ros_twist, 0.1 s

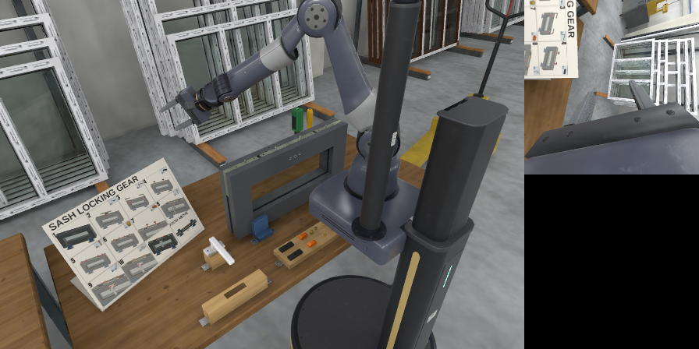R 559 404 1154, 64 60 -47, 32 36 88, 63. Base. Camera -458 743 1629, 68 -45 -57, -58 -81 -6

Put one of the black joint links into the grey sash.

twist: {linear: {x: -0.032, y: 0.107, z: -0.065}, angular: {x: 0.37, y: 0.52, z: -0.31}}
gripper: {position: 0.063}
cmd_vel: {linear: {x: 0.000, y: 0.000}, angular: {z: 0.00}}
